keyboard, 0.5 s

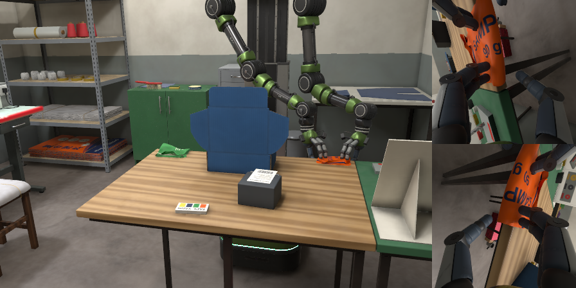R 438 554 1525, 23 64 -73, 19 -77 -61, 44, tips 0 -29 146, 12 32 147, -12 33 147. L 549 553 1495, -56 64 -53, 47 77 44, 43, tips 0 29 145, 12 -31 146, -12 -32 147. Base. Camera 1344, -1 30 96, 100 2 0

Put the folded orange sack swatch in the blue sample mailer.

R> d4 r11 s2 k11 l4 x18 thumb 0 7 0 index 0 -7 0 middle 0 -7 0 L> a5 r10 k7 j8 x19 thumb 0 -7 0 index 0 10 0 middle 0 11 0
